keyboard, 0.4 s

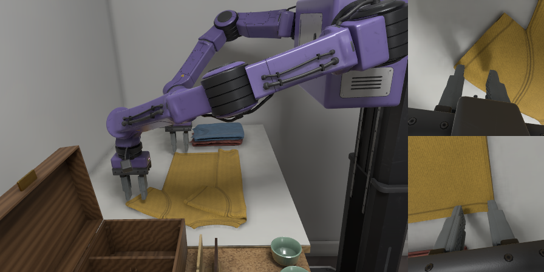R -113 454 1061, 0 100 0, -100 0 5, 34. L -216 454 744, 0 100 0, 100 0 -5, 34. Base. Camera 1289, -2 36 93, 100 5 0

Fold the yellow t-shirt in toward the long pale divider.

R> d1 f17 s1 L> f16
